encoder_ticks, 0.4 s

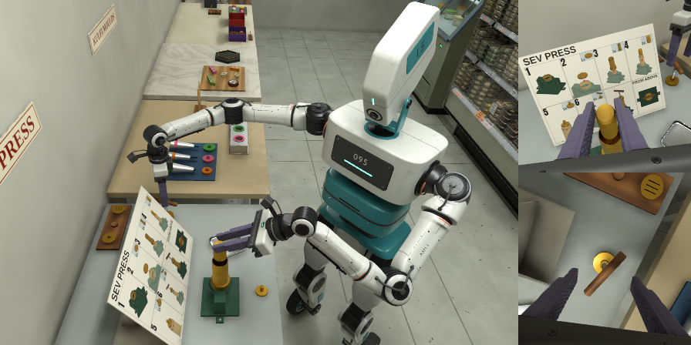R joints 77 61 -74 59 -98 90 23, 515 -537 127, 0 0 -100, -44 -90 0, 85. L joints 53 7 -47 97 -139 67 9, 571 -131 268, 52 -67 -53, -80 -61 0, 31. Torso joints 396. Base. Camera 999 428 1103, -55 -54 -63, -73 68 5
2924,2738,1201,2715,938,3073,2312,85,2655,2124,1514,3147,464,2807,2147,31,396,0,0,2048

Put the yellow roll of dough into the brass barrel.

2924,2738,1201,2715,938,3073,2312,85,2644,2127,1509,3148,457,2796,2145,29,396,0,0,2048
